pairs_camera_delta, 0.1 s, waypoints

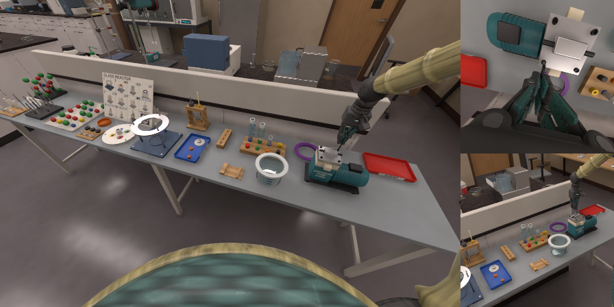R 502 -70 746, 4 65 76, -92 -26 28, 4. Base. Head 0 46. Camera 695, 0 -70 -72

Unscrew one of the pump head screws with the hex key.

position x=-33 y=+2 z=-1 rotation rx=-0.1 ry=-36.1 rz=-36.4 grip=-4 | base forward=+0 left=+0 turn_left=+0.0 | head pan=+0.5 tilt=-0.3
